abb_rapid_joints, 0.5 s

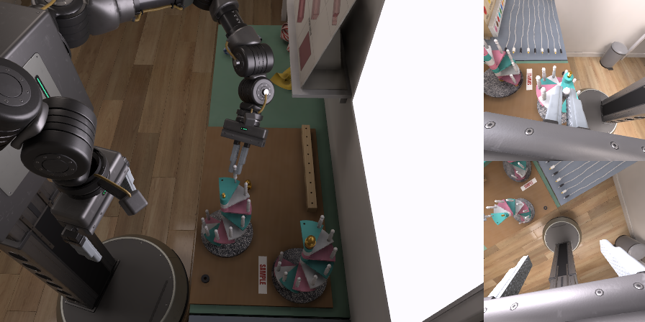R joints 154 14 -125 127 -40 41 -158, 369 -118 575, 0 0 -100, 0 -100 0, 110. L joints 75 58 -102 104 -32 25 46, 462 216 280, -3 -79 -62, -100 4 1, 8. Torso joints 922. Base. Camera 651 -323 1140, -17 54 -82, 96 29 -1
T_ROB_R: MoveAbsJ [154.4,14.1,-124.8,127.1,-39.6,41.2,-157.6], vmax, fine, tool0;
T_ROB_R: g_MoveTo 110.0;
T_ROB_L: MoveAbsJ [74.8,58.0,-101.7,104.3,-32.4,24.9,46.3], vmax, fine, tool0;
T_ROB_L: g_MoveTo 8.2;
Set_torso [921.9];
Set_base [0.0,0.0,0.0];

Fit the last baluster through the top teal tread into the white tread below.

T_ROB_L: MoveAbsJ [73.4,57.3,-101.9,102.9,-31.6,24.9,45.0], vmax, fine, tool0;
T_ROB_L: g_MoveTo 0.4;
Set_base [-0.2,0.0,0.0];
